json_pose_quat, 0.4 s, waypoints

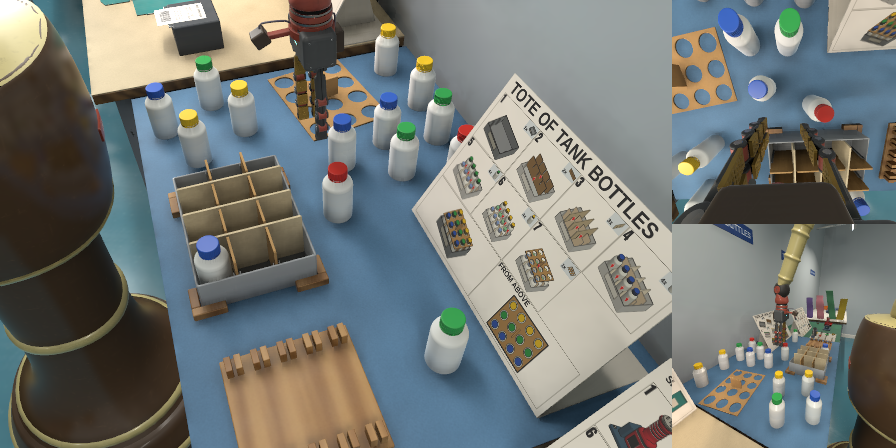R 552 -102 166, 0 0 -100, -2 -100 0, 53. Base. Camera 322 -855 777, 22 63 -75, 94 -34 0
{"arm": {"position": [0.552, -0.102, 0.166], "rotation": [0.002, 1.000, -0.010, 0.000], "gripper": 0.053}, "base": [0.000, 0.000, 0.000]}

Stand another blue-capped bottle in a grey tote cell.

{"arm": {"position": [0.615, -0.053, 0.163], "rotation": [0.000, 1.000, -0.008, 0.001], "gripper": 0.057}}
